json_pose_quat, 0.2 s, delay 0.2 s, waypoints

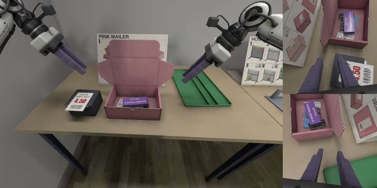R 581 -195 161, 17 48 -86, 94 -35 -1, 36. L 607 255 190, 15 -49 -86, -97 -25 -2, 35. Base. Head 0 40. Camera 155 0 424, 77 0 -64, 0 -100 0
{"right": {"position": [0.581, -0.195, 0.161], "rotation": [0.154, -0.793, -0.549, -0.216], "gripper": 0.036}, "left": {"position": [0.607, 0.255, 0.190], "rotation": [0.154, 0.761, -0.591, 0.219], "gripper": 0.035}, "base": [0.000, 0.000, 0.000], "head": [-0.001, 0.699]}

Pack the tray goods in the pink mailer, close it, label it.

{"right": {"position": [0.605, -0.189, 0.167], "rotation": [0.150, -0.768, -0.590, -0.198]}, "left": {"position": [0.628, 0.244, 0.178], "rotation": [0.159, 0.738, -0.625, 0.197]}, "base": [0.000, 0.000, -0.001]}
